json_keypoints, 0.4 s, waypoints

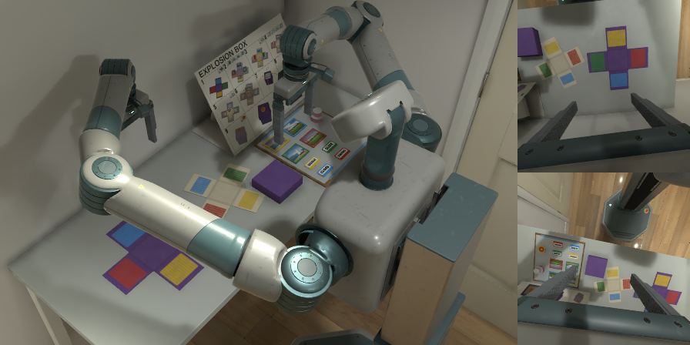R 392 -206 316, 0 0 -100, 0 100 0, 128. L 704 84 260, 0 0 -100, 0 100 0, 128. Base. Camera -266 827 1431, 41 -55 -73, -80 -60 0
{"right": {"points": [392.5, -206.2, 435.6, 391.9, -280.1, 315.5, 392.1, -132.1, 315.6]}, "left": {"points": [704.7, 84.5, 380.1, 704.2, 158.5, 260.1, 704.4, 10.5, 260.1]}, "base": [0.0, 0.0, 0.000]}

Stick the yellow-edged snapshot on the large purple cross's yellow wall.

{"right": {"points": [391.7, -205.8, 436.0, 391.2, -279.7, 315.9, 391.4, -131.7, 316.1]}, "left": {"points": [704.0, 84.8, 380.6, 703.5, 158.9, 260.7, 703.8, 10.9, 260.6]}, "base": [41.2, 55.6, -0.050]}
